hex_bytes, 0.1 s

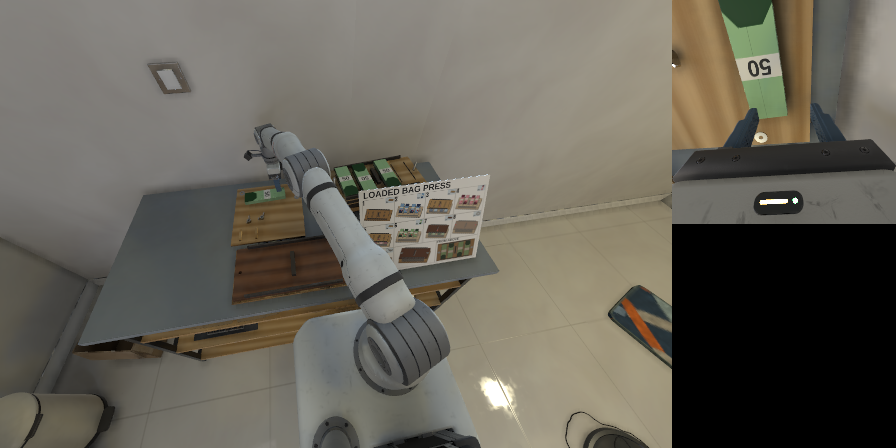R -247 696 742, -1 100 0, -18 0 98, 67. Base. Head -10 53. Camera 755, 0 80 60, 100 0 0

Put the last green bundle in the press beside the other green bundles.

8657B181C7FC8017DE639800800800800800
